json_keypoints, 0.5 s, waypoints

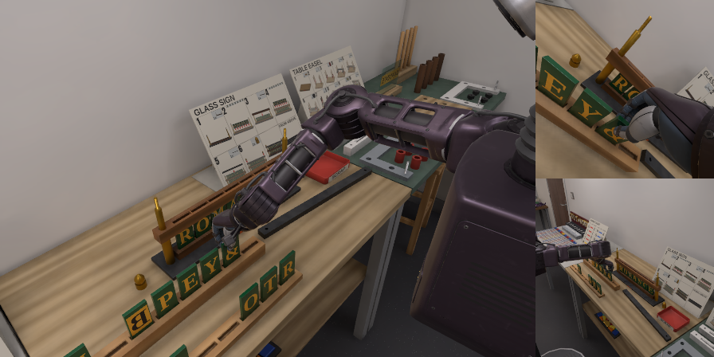R 543 -27 102, 4 -2 -100, 99 -12 4, 8, tips 13 29 105, 20 50 106, 5 50 105, -9 36 47, -18 35 43. Base. Camera 85 403 729, 50 -65 -58, -80 -60 -1
{"arm": {"points": [538.6, -24.7, 222.3, 529.2, -25.6, 101.8, 556.9, -28.9, 102.9], "thumb": [12.7, 29.3, 105.1], "index": [20.3, 49.6, 105.5], "middle": [5.5, 50.0, 105.2], "ring": [-8.8, 35.8, 47.0], "little": [-18.3, 35.1, 42.8]}, "base": [0.0, 0.0, 0.000]}

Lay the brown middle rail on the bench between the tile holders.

{"arm": {"points": [538.6, -24.8, 222.1, 519.1, -24.5, 101.3, 566.9, -30.2, 103.2], "thumb": [12.7, 18.9, 104.9], "index": [20.3, 59.4, 105.4], "middle": [5.5, 59.6, 105.3], "ring": [-8.7, 34.0, 51.2], "little": [-18.0, 32.6, 49.2]}, "base": [0.2, 0.0, 0.000]}
